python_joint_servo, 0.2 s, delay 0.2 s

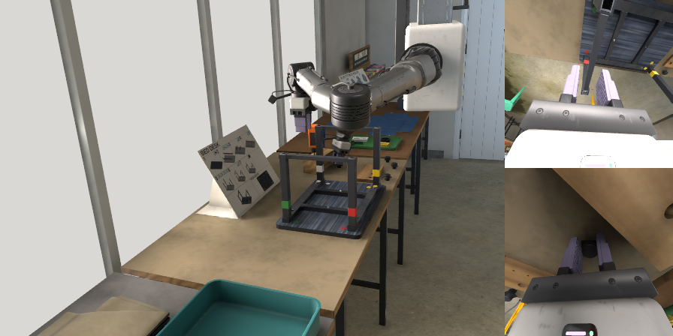R joints 34 65 -79 101 52 -43 14, 393 -373 35, 21 13 -97, 54 -84 0, 25. L joints 70 66 -66 128 87 -99 -127, 399 300 376, 1 0 -100, -13 -99 0, 30. Torso joints 469. Base. Camera 63 1776 754, 32 -89 -32, -95 -31 -8
right.servo_j([0.593, 1.131, -1.372, 1.766, 0.903, -0.756, 0.253])
right.gripper.move(0.025)
left.servo_j([1.225, 1.152, -1.154, 2.238, 1.518, -1.726, -2.222])
left.gripper.move(0.030)
torso.move(0.469)
base.move(0.000, 0.000, 0.000)

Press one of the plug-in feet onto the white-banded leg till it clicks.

right.servo_j([0.611, 1.152, -1.365, 1.816, 0.912, -0.790, 0.249])
right.gripper.move(0.000)
